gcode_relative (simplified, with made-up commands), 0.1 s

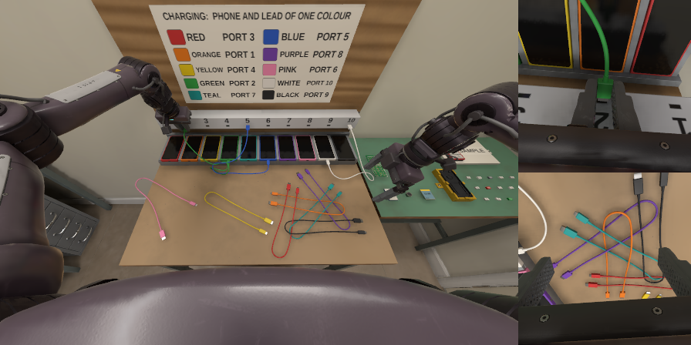R 407 -360 178, 4 25 -97, -99 13 -1, 110. L 690 312 151, 36 1 -93, -1 100 1, 15. Base. Head 0 55. Camera 119 -2 639, 58 0 -82, 0 -100 0

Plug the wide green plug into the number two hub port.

T2 G91 G1 X-3.6 Y0.0 Z0.0 A0.0 B0.0 C0.0 S0.1
M100 (base) 0.2 0.0 0.0
